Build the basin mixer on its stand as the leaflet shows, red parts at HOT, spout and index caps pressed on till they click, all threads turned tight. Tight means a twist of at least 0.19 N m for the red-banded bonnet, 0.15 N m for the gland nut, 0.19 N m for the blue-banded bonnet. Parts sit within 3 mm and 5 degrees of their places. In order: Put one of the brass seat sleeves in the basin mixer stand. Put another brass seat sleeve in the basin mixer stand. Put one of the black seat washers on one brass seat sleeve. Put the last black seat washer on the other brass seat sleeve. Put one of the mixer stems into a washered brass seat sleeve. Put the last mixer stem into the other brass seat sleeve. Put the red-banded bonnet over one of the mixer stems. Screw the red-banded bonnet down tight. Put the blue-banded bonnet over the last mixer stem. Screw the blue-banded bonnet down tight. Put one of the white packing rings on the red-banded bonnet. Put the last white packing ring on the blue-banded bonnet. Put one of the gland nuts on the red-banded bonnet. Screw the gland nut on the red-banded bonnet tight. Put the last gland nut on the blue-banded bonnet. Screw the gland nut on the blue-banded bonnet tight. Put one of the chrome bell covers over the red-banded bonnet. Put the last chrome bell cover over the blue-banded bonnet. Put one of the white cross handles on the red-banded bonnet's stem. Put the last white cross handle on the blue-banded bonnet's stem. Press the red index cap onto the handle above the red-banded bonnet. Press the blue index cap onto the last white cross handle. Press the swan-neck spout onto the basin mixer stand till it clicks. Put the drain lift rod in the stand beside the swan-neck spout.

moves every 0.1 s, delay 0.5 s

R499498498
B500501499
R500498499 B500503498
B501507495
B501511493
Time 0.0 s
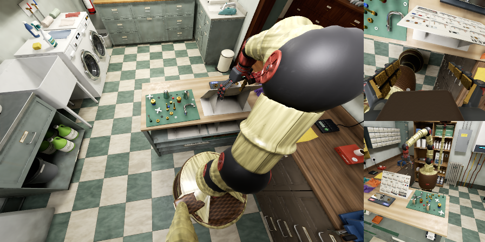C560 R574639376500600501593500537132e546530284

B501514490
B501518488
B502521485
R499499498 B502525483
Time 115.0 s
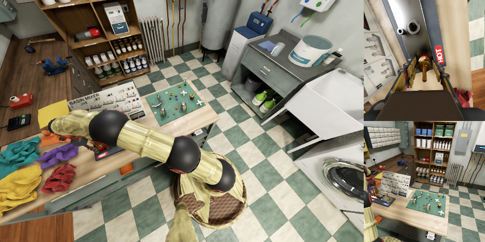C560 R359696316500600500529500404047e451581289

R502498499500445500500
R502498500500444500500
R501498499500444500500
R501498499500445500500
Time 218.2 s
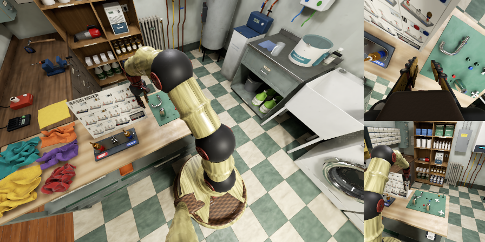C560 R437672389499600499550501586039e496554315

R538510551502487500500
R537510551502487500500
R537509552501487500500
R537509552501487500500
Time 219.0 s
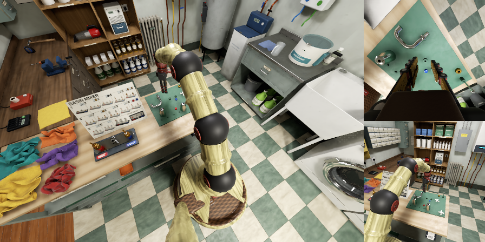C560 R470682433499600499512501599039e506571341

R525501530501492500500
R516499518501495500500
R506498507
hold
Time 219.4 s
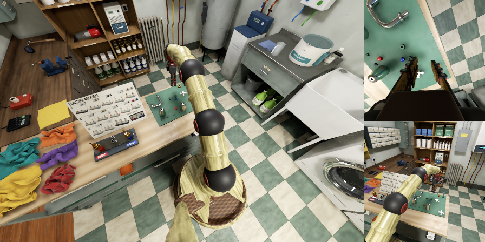C560 R486686455499600498492502600039e513587356

R500498497
hold
R500500498
R500507498
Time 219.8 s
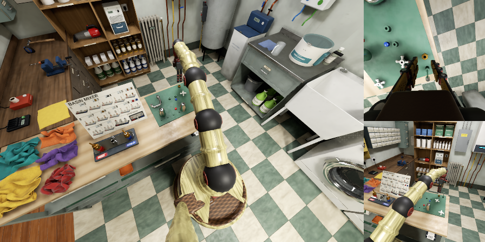C560 R496687467499600499481501598039e518603365

R501515497500499500500
R501526497
R501533498501500500500
R501533497
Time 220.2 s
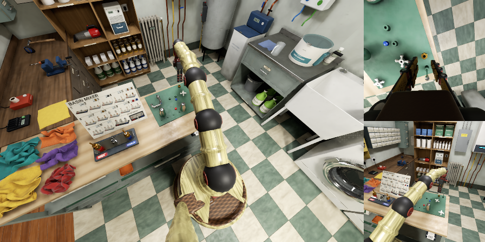C560 R496687468500600499481500598039e518603365

R500526497
R500517497
R500510497
R501503498
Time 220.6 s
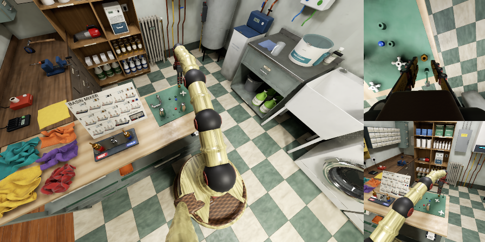C560 R496696468500600499480501598039e518607366

R501500498
hold
R500498498500500500476
hold
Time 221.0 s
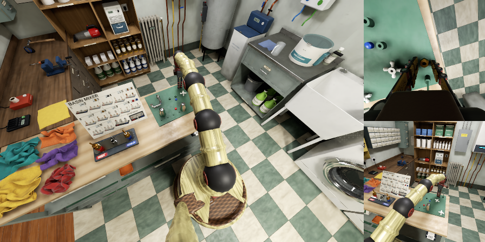C560 R496707467500600500481500598039e518612367

hold
hold
hold
R501498497
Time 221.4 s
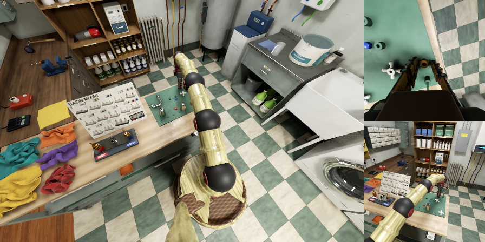C560 R496707468500600500481500598039e518612367

hold
hold
hold
hold
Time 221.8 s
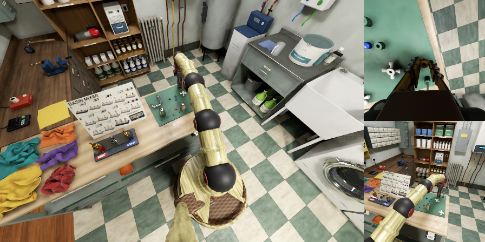C560 R496708468500600500481500598025e518613367

hold
hold
R494492489500497500500
R487485479500493500500
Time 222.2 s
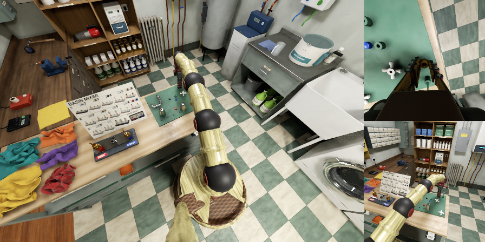C560 R496708468500600500481500598025e518612367

R477477466501487500500
R470475455500481500500
R466475450499477500500
R465477448499476500500
R465478449499476500500
R465479449499477500500
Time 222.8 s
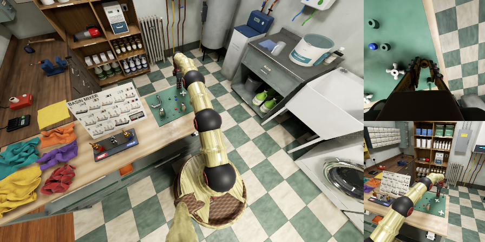C560 R492704462500600500473500596025e515599361

R464479448499477500500
R465480448499476500500
R465480448499476500500
R465481448498476500500
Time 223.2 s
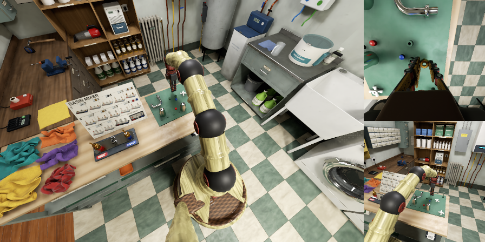C560 R480696444500600501446499584025e510583351

R464481449498476500500
R465483449499476500500
R465483448499476500500
R465483448499477500500
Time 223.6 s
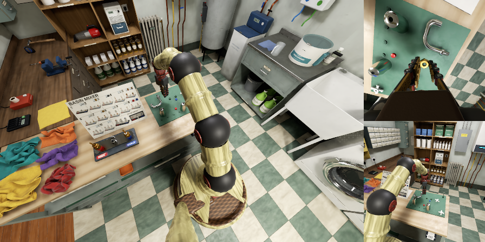C560 R464687422500600502420499560025e504568337

R464484448499477501500
R464485448499476501500
R465485448499476500500
R464486447499476500500
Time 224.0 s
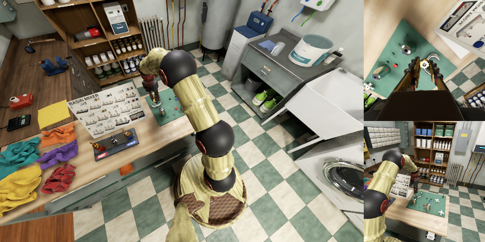C560 R448680399500600501404500528025e499559323

R464488447498476500500
R464489448499477500500
R465491450499478501500
R468493453499479501500
